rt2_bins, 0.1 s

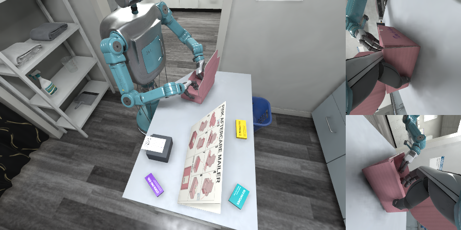R 491 -90 71, 52 29 -80, -17 96 24, 52, tips 15 13 124, 21 81 125, 4 80 125. L 494 112 24, 72 4 -70, -1 100 5, 3, tips 15 -36 124, 17 -54 123, 4 -54 124. Base. Camera 786 -758 833, -35 48 -81, 86 50 -8

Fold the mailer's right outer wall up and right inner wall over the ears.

0 129 129 126 114 127 117 116 128 128 128 128 128 128 128 128 128 128 128 128 128 128 128 255 128 128 128 128 128 128 128 128 128 128 128 128
